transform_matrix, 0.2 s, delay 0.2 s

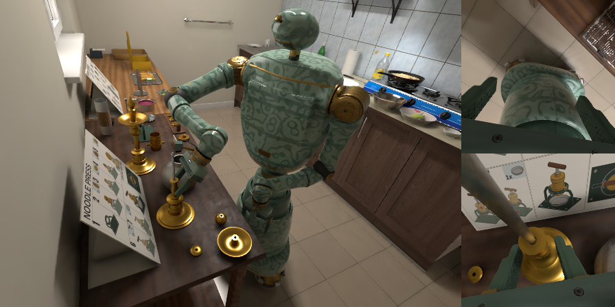R 556 -108 935, 56 -27 -78, -42 -91 1, 45. L 274 80 653, 0 0 -100, 0 -100 0, 110. Base. Camera 959 369 1501, -69 -46 -56, -61 79 9
right matrix: 0.711 -0.423 0.562 0.556 -0.326 -0.906 -0.270 -0.108 0.623 0.009 -0.782 0.935; gripper: 0.045
left matrix: 1.000 0.000 -0.001 0.274 0.000 -1.000 0.000 0.080 -0.001 0.000 -1.000 0.653; gripper: 0.110
base: 0.000 0.000 0.000

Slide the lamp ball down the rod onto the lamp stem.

right matrix: 0.762 -0.221 0.608 0.517 -0.168 -0.975 -0.143 -0.074 0.625 0.007 -0.781 0.950; gripper: 0.069
left matrix: 1.000 0.000 0.000 0.274 0.000 -1.000 0.000 0.080 0.000 0.000 -1.000 0.653
